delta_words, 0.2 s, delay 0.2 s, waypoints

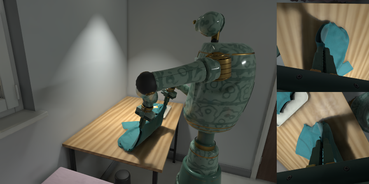R 220 486 1272, -17 97 19, 71 25 -66, 4. L 27 513 951, -21 97 14, -80 -25 54, 3. Base. Camera 704, 0 30 95, 100 -2 0

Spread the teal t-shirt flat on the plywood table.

R right 7 down 11 near 4 tipnear 1 cw 2 tipright 1 open 2 L right 7 down 11 near 4 tipnear 1 ccw 2 tipright 1 close 3 B500500500
